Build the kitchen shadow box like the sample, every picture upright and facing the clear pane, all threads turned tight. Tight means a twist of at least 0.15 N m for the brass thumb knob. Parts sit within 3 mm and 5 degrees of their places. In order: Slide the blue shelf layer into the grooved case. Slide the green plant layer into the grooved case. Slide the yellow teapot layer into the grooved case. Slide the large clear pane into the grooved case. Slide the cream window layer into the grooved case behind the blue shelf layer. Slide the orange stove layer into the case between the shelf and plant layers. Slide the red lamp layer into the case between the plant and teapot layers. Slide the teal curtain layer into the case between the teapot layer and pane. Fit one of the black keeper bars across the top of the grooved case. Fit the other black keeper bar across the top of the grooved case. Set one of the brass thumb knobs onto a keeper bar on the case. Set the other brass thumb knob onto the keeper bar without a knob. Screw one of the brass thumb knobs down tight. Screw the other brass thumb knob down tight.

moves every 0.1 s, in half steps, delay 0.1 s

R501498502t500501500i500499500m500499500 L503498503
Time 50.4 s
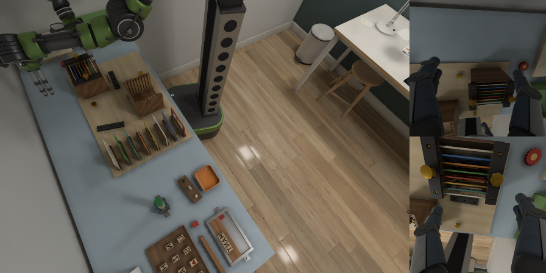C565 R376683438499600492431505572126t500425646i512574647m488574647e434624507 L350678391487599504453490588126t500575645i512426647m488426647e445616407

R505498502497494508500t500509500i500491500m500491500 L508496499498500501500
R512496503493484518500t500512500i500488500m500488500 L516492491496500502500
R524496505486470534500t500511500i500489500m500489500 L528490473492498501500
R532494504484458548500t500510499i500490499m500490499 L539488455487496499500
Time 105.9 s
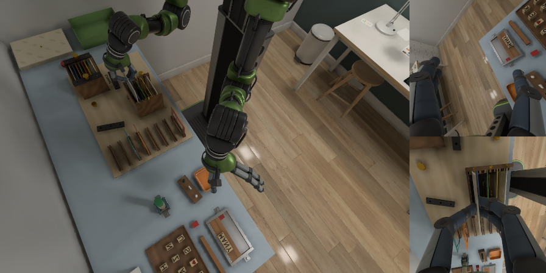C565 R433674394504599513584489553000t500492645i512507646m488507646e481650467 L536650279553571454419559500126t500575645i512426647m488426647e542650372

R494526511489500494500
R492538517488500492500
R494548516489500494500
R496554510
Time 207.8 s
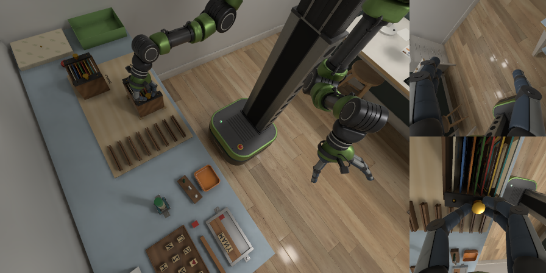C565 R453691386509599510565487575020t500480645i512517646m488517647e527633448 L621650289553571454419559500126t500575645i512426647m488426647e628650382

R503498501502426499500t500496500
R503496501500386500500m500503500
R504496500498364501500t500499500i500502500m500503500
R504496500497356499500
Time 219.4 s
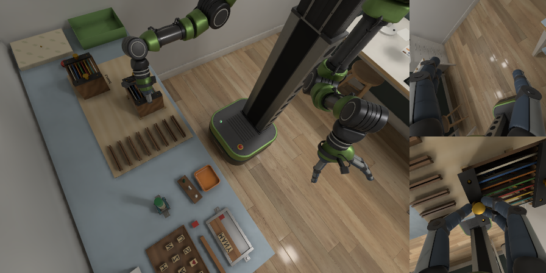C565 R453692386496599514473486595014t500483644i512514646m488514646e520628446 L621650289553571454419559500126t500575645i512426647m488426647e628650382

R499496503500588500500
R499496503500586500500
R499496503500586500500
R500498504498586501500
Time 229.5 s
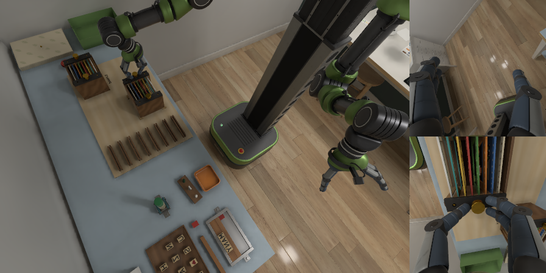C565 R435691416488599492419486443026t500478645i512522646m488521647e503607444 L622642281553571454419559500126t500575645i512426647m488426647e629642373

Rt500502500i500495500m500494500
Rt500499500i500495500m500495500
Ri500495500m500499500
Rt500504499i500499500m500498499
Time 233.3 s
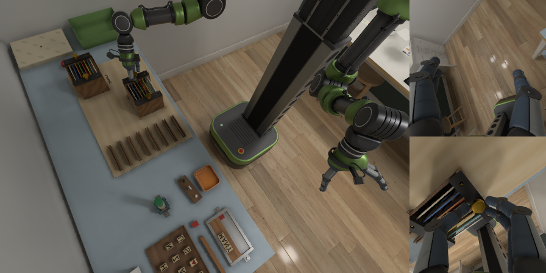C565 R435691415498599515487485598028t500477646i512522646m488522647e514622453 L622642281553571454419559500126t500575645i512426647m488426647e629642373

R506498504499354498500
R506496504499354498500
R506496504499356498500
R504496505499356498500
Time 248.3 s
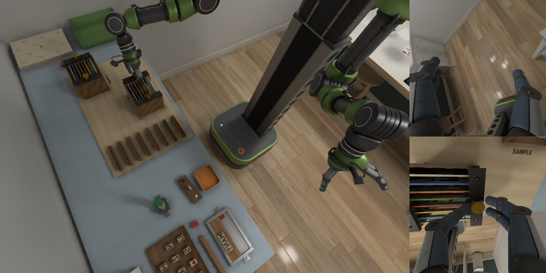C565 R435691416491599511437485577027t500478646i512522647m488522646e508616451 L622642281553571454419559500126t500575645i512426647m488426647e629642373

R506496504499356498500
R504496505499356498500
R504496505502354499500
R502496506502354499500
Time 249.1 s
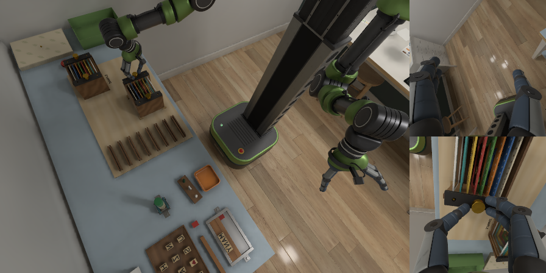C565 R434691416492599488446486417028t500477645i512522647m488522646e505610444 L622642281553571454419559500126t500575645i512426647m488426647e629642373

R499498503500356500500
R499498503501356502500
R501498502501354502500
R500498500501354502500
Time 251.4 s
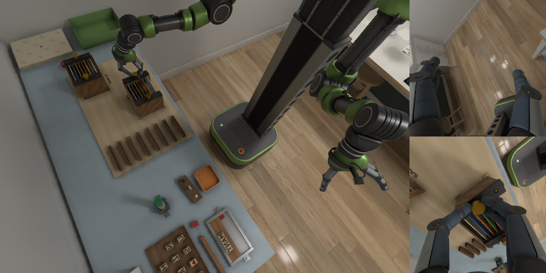C565 R434691416514599501599486506018t500481646i512515647m488517646e522627452 L622642281553571454419559500126t500575645i512426647m488426647e629642373

R502498504500596500500i500495498
R502498506500630500500
R504498505500642500500t500509497i500494498m500494498
R504498505501646502500t500510497m500493498
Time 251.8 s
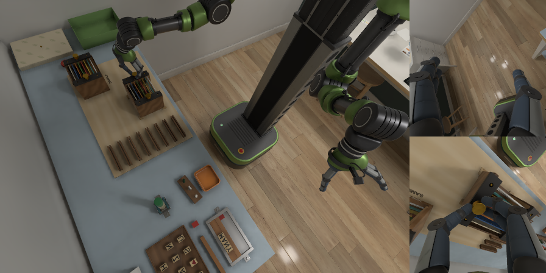C565 R434691416514599494591485461016t500482645i512515646m488517646e520625450 L622642281553571454419559500126t500575645i512426647m488426647e629642373

R504498505503646501500t500511496i500493498m500492498
R506498504502646499500
R505498502502646499500
R505498502502646499500i500492497m500492497
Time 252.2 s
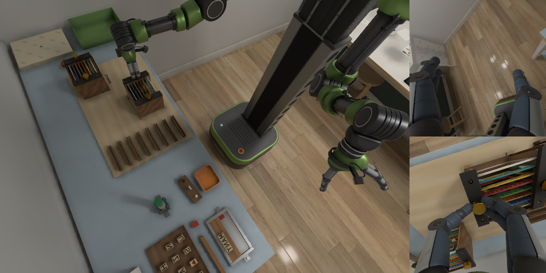C565 R434692416505599486538485409016t500483645i512515646m488517646e514618445 L622642281553571454419559500126t500575645i512426647m488426647e629642373

R504498500501646497500
R506498499499646498500
R506496499499646498500
R504496500499646498500
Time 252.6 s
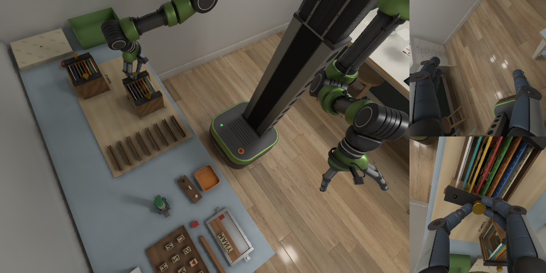C565 R435692416491599488444486419016t500483645i512515646m488516646e505609443 L622642281553571454419559500126t500575645i512426647m488426647e629642373

R504498498499646498500
R504498498497646499500
R502498499497646499500
R502498499497646499500
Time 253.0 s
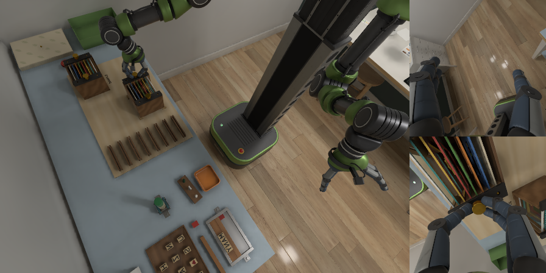C565 R435692415485599500401485491016t500483645i512515646m488516646e502607446 L622642281553571454419559500126t500575645i512426647m488426647e629642373

R499498498497648499500
R499498498498648501500
R500498500496648502500
R498498501496648502500
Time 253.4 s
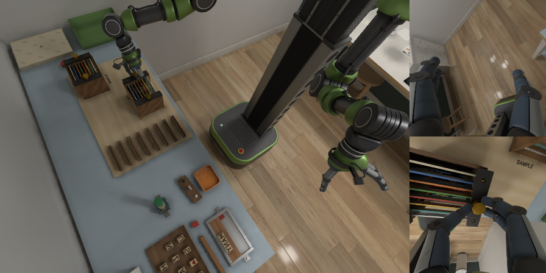C565 R435692415491599512431485571016t500483645i512515646m488516646e507615450 L622642281553571454419559500126t500575645i512426647m488426647e629642373

R499498503496646502500
R497498503499646503500
R497498503499646503500
R500498504499646503500
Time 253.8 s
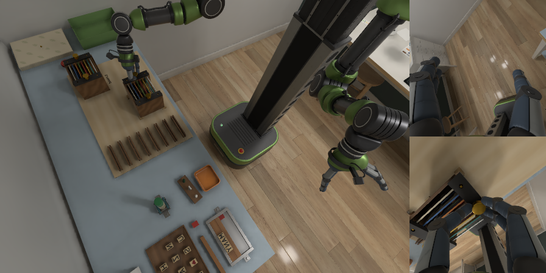C565 R434692415501599515501485599016t500483645i512515646m488516646e516623454 L622642281553571454419559500126t500575645i512426647m488426647e629642373

R500498504497638503500t500508497i500495498m500495498
R499498503498598505500t500503499i500498499m500498499
Rt500499500i500501500m500501500
Rt500499500i500502500m500502500
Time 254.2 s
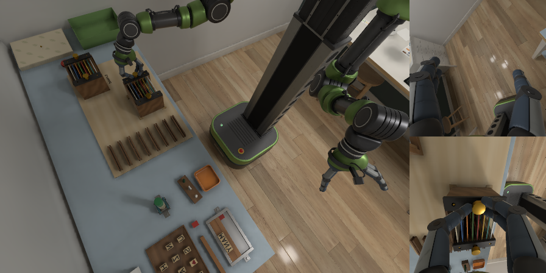C565 R434692416512599508579485560016t500482645i512515646m488516646e521627454 L622642281553571454419559500126t500575645i512426647m488426647e629642373

R503498501501496502500i500501500m500501500
R503496501500454500500t500499500i500502500m500502500
R504496498502408499500t500497500i500504500m500503500
R504496498500374500500t500497500
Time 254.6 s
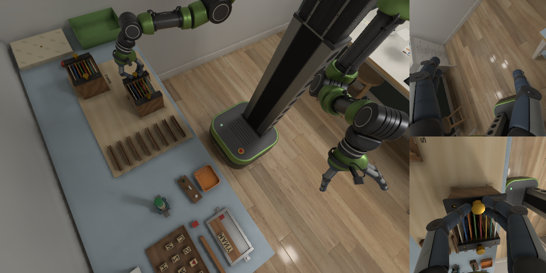C565 R434692416511599509578486561020t500480645i512517646m488518646e522627454 L622642281553571454419559500126t500575645i512426647m488426647e629642373

R504498498498362501500i500502500
R504498498497358499500i500502500
R502496499497358499500i500502500m500501500
R504496500497358499500
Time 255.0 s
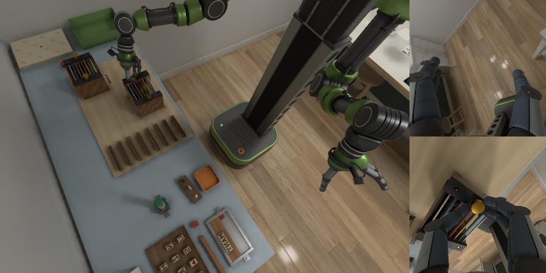C565 R435691415502599515512485598026t500477645i512520646m488521646e517624454 L622642281553571454419559500126t500575645i512426647m488426647e629642373

R505498502497360499500m500501500
R505498502498360501500
R505498502500358500500
R506496504500358500500
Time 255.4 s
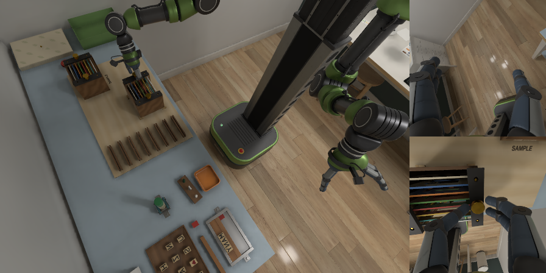C565 R435691416490599511433486573028t500477645i512522646m488522646e508616451 L622642281553571454419559500126t500575645i512426647m488426647e629642373

R504496505501358497500
R504496505501360497500
R504496505501360497500
R504498505499358498500
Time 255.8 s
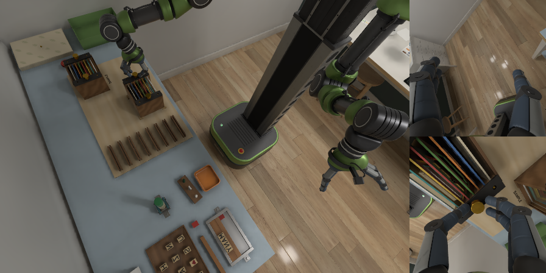C565 R434691416485599500401485497028t500477645i512522646m488522646e502608446 L622642281553571454419559500126t500575645i512426647m488426647e629642373

R502498506500358500500
R502498504500358500500
R500496504502360499500
R500498504502358499500
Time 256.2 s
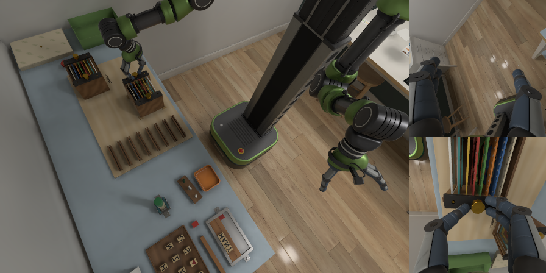C565 R434691416491599488438485423028t500477645i512522646m488522646e504609444 L622642281553571454419559500126t500575645i512426647m488426647e629642373

R499498503503358501500
R499498503501358502500
R499498503501360502500
R501498502500360500500
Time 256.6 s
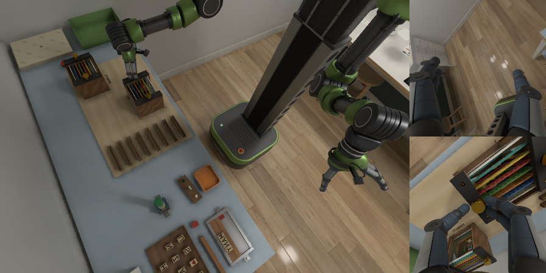C565 R434691416501599486508485401028t500477645i512522646m488522646e512617445 L622642281553571454419559500126t500575645i512426647m488426647e629642373

R500498500501358502500
R499500498501358502500
R500500500501366502500
R500500500501408502500
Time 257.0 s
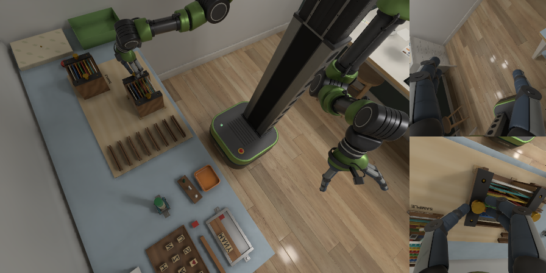C565 R434691416513599493586485451028t500477645i512522646m488522646e519624449 L622642281553571454419559500126t500575645i512426647m488426647e629642373

R501500502499454503500
hold
hold
R503498503500500500500
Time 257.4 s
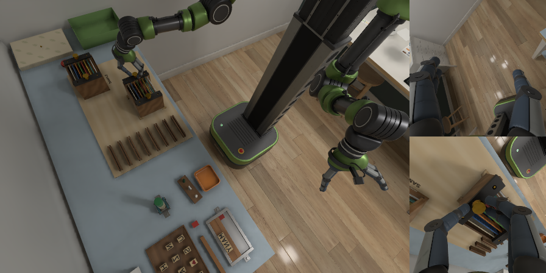C565 R434692416514599498598486489028t500477645i512522646m488522646e522626451 L622642281553571454419559500126t500575645i512426647m488426647e629642373

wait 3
Rt500504500i500496500m500496500
R503500501t500505500
Rt500505500i500495500m500496500
Rt500505500i500495500m500496500
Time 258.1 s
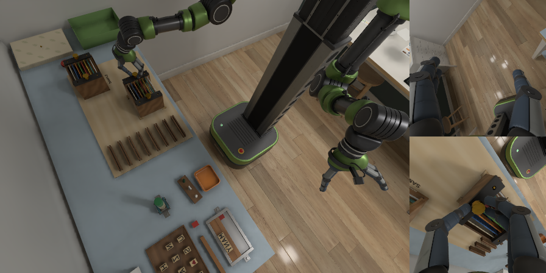C565 R434691416514599499598486489023t500479645i512519646m488519646e522626451 L622642281553571454419559500126t500575645i512426647m488426647e629642373

R503498501t500499500i500495500m500496500
Rt500499500i500495500m500495500
Rt500506498i500497499m500497499
Rt500518493i500491496m500491496
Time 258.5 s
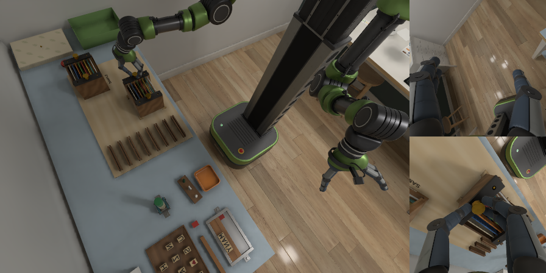C565 R434692416514599499598486489019t500480646i512515647m488516647e522626451 L622642281553571454419559500126t500575645i512426647m488426647e629642373

Rt500527488i500484493m500484493
Rt500527486i500482492m500482492
R503498501500506500500t500526487i500481492m500481492
R503498503500544500500t500525488
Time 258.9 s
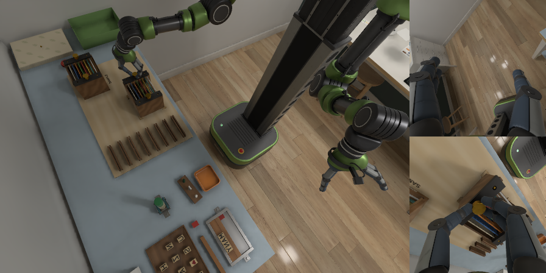C565 R434692416514599499598486489014t500484645i512514646m488515646e522626451 L622642281553571454419559500126t500575645i512426647m488426647e629642373

R503496503500588500500
R504498505500620500500
R504498505500634500500
R506498504500638500500
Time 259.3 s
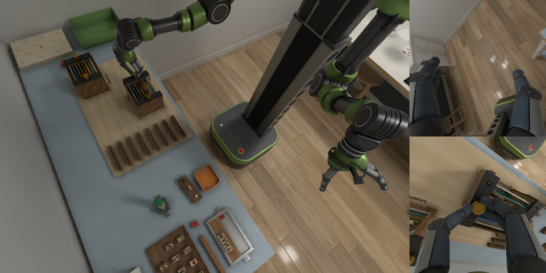C565 R434692416513599493585485450014t500484645i512514646m488515646e520624449 L622642281553571454419559500126t500575645i512426647m488426647e629642373

R506496504502638499500
R505496502502636499500
R505496502502636499500
R505496502502636499500
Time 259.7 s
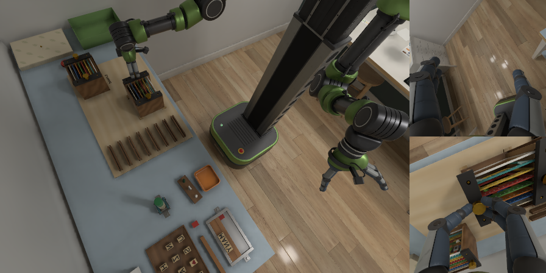C565 R434692416504599486530485406014t500484645i512514646m488515646e513618445 L622642281553571454419559500126t500575645i512426647m488426647e629642373

R505496502502636499500
R504496500502636499500
R504496500501638497500
R504496500499638498500
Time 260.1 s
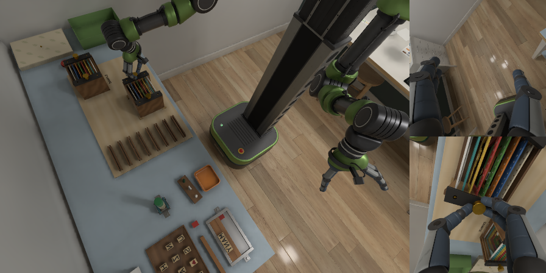C565 R435692416491599489443486419014t500484645i512514646m488515646e505610443 L622642281553571454419559500126t500575645i512426647m488426647e629642373

R504496500499636498500
R504496500500636500500
R502498499500636500500
R502496499498638501500
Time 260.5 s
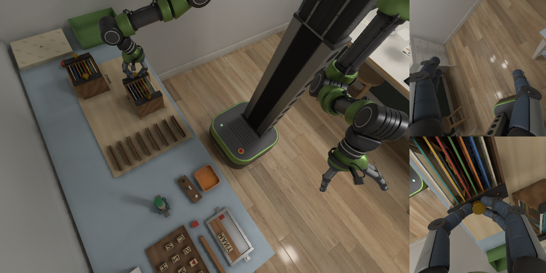C565 R435692415486599499402486487014t500484644i512514646m488515646e502607445 L622642281553571454419559500126t500575645i512426647m488426647e629642373

R502496499497638499500
R500496500498638501500
R500496500498636501500
R498498501498638501500
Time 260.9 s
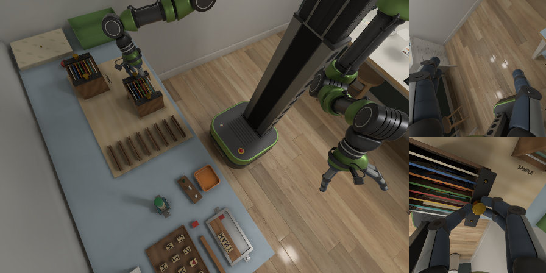C565 R435692415490599510424485563014t500484644i512514646m488515646e507614450 L622642281553571454419559500126t500575645i512426647m488426647e629642373

R499498503496634502500
R499498503496620502500
R499498503499604503500
R499498503499594503500
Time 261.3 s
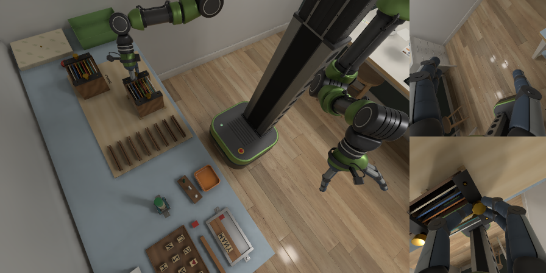C565 R434692415500599514492486599014t500484645i512514646m488515646e514622454 L622642281553571454419559500126t500575645i512426647m488426647e629642373

R499498503499590503500t500524489i500481491m500480491
R499498503499588503500
R500498504501588502500
R502498504501588502500
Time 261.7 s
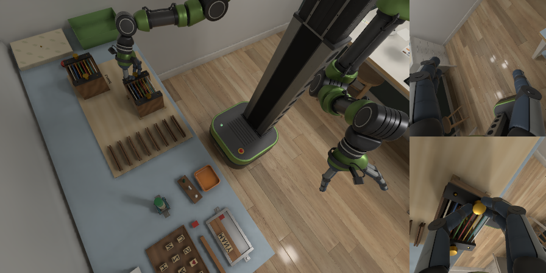C565 R434692415507599512545486588014t500484645i512514646m488516646e519625454 L622642281553571454419559500126t500575645i512426647m488426647e629642373

R503498503501582502500
R504498500501558502500i500486494m500477490
hold
R506500499500512500500i500491496m500476489
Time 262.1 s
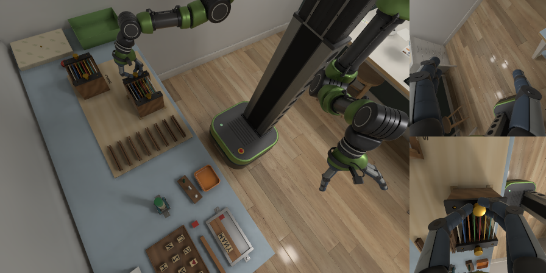C565 R434692416512599508580486558011t500484644i512508644m488518647e522627454 L622642281553571454419559500126t500575645i512426647m488426647e629642373

hold
hold
Rt500518492i500494497m500481492
Rt500506498i500498499m500493498
Rt500499500i500501500m500501500
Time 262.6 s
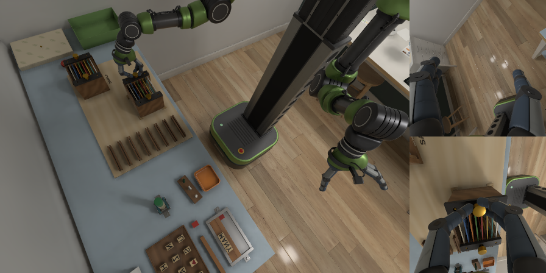C565 R434691416512599507583486555011t500484644i512507644m488518647e522627454 L622642281553571454419559500126t500575645i512426647m488426647e629642373

Rt500498500i500502500m500502500
Rt500498500i500502500
hold
R504496498t500496500i500505500m500504500
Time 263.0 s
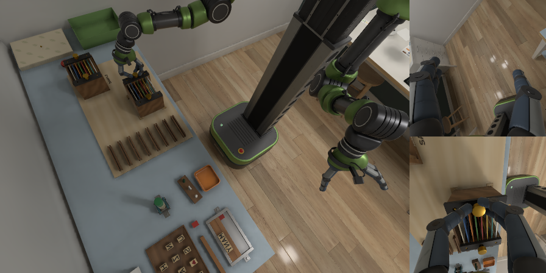C565 R434691416512599507583486554015t500482644i512508644m488520647e522627454 L622642281553571454419559500126t500575645i512426647m488426647e629642373

R506470499t500496500i500506500m500503500
R509446501499500503500t500495500i500507500
R513440505497500512500t500487500i500520501m500509500
R522454510492498521500t500481501i500525502m500517500
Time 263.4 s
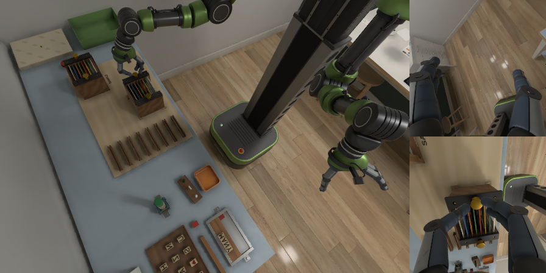C565 R434686415511599507583487554025t500477645i512515644m488523647e523628454 L622642281553571454419559500126t500575645i512426647m488426647e629642373

R530468515488498527500t500475501i500530502m500524500
R536470519485498530500t500473501i500529501m500527500
R544470522483498531500t500473500i500528500m500528499
R551466524484498533500t500473499i500528499m500527499
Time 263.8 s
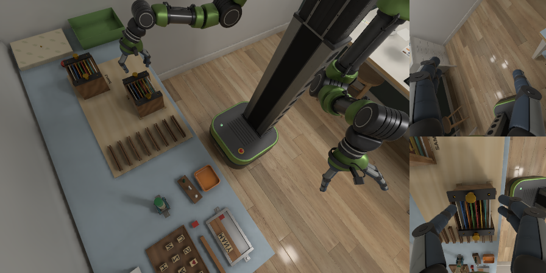C565 R439680418495600499583505555084t500448646i512549647m488549648e535635459 L622642281553571454419559500126t500575645i512426647m488426647e629642373

R559462527484498535500t500481499i500517500m500517500
R565456529483498536500i500512499m500512499
R575450533483500536500i500505500m500505500
R581444537482500538500
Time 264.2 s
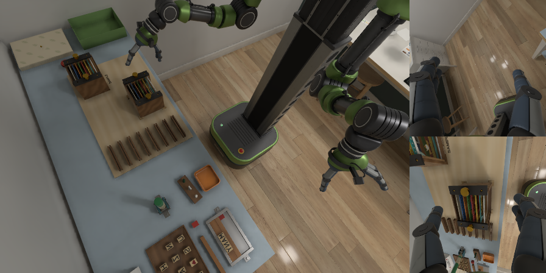C565 R449673422474596489579528555126t500425645i512572646m488572647e554641467 L622642281553571454419559500126t500575645i512426647m488426647e629642373

R589440540482502538500
R589440540483502536500
R575448533486502528500
R554462525491502519500
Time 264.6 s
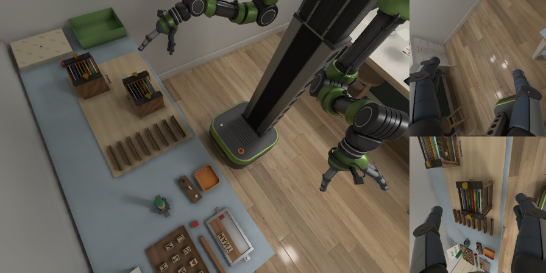C565 R462664427455587481572548550126t500425645i512574647m488574647e579642477 L622642281553571454419559500126t500575645i512426647m488426647e629642373

R530478515496500510500
R514492507498500505500
R503498503
hold
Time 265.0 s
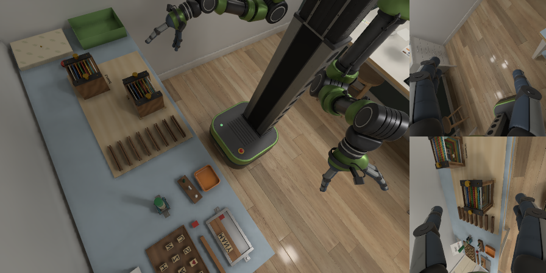C565 R469659430447582477567556548126t500425645i512574647m488574647e589641480 L622642281553571454419559500126t500575645i512426647m488426647e629642373

hold
hold
hold
hold
R501500502
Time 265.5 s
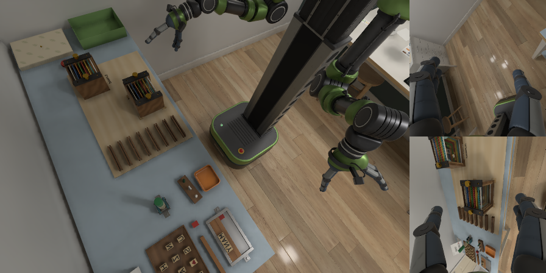C565 R469659430447582477567556548126t500425645i512574647m488574647e590641480 L622642281553571454419559500126t500575645i512426647m488426647e629642373

hold
R501500502
hold
hold
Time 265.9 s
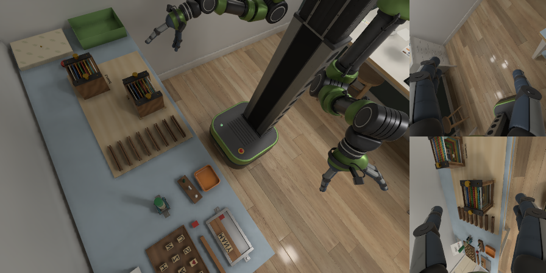C565 R469659430447582477567556548126t500425645i512574647m488574647e589641480 L622642281553571454419559500126t500575645i512426647m488426647e629642373

hold
hold
hold
hold
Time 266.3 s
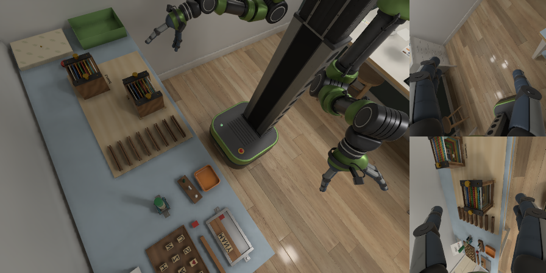C565 R469659430447582477567556548126t500425645i512574647m488574647e589641480 L622642281553571454419559500126t500575645i512426647m488426647e629642373

done
